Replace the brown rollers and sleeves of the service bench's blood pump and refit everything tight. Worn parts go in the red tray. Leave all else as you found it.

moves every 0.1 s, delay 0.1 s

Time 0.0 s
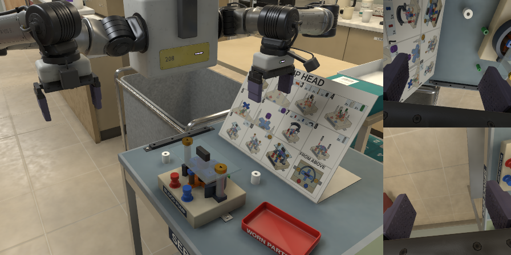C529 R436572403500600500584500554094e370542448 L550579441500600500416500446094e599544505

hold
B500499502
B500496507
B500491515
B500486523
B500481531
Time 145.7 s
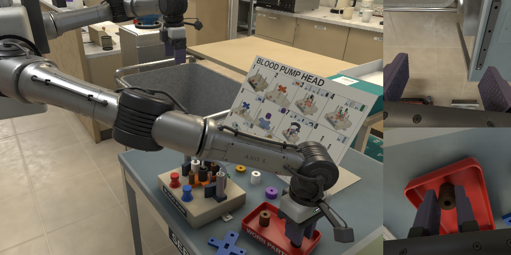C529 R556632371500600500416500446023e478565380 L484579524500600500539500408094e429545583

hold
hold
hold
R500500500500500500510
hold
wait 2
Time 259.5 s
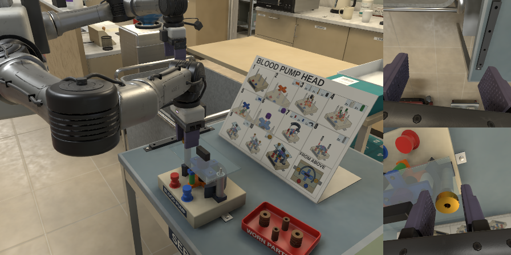C529 R497608430500600500437500577037e460552357 L484579524500600500539500408094e429544583

R500500500500443500500e500499500
R500500500500443500500
R500500500500443500500
R500500500500443500500e501498502
R500500500500443499500
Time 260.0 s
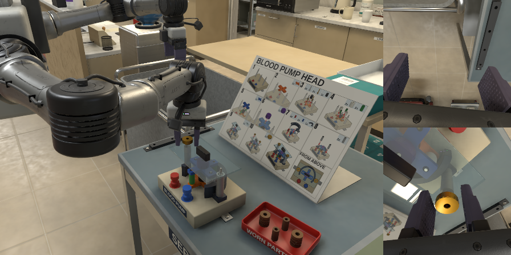C529 R497608429499600500401500484037e460551357 L484579524500600500539500408094e429544583

R500500500500443499500
R500500500500442500500
R500500500500443500500e501498502
R500500500500443500500
R500500500500442500500
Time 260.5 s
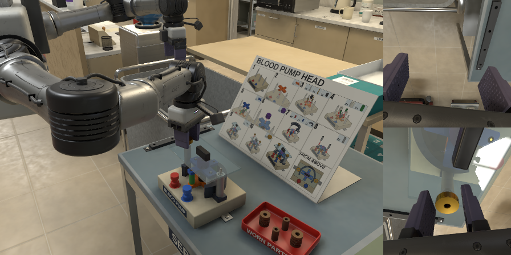C529 R497608429500600500474500403037e460551357 L485579524500600500539500408094e429544583

R500500500500442500500
R500500500500443500500
R500500500500443500463e500498500
R500500500500443500500
R500500500500447499500
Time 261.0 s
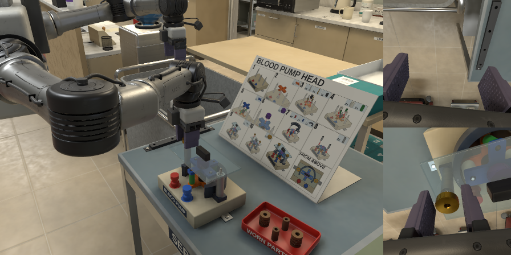C529 R497607430500600500563500422037e460551357 L484579524500600500539500408094e429544583

R500501500500466500500
R500500500500491500500
R500500500500521500500
R500500500500544500500e499498499
R500500500500555500500
